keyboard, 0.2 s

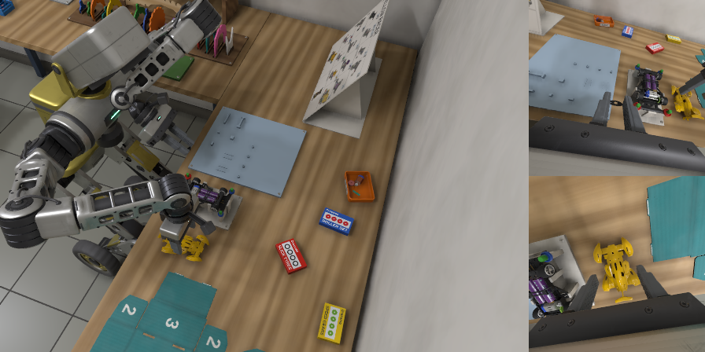R -150 976 496, 0 100 0, -33 0 -94, 68. L -166 926 748, 76 59 -28, -34 0 -94, 23. Base. Camera 1034, 4 82 58, 100 -5 0

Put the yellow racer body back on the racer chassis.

R> d1 f6 L> x22
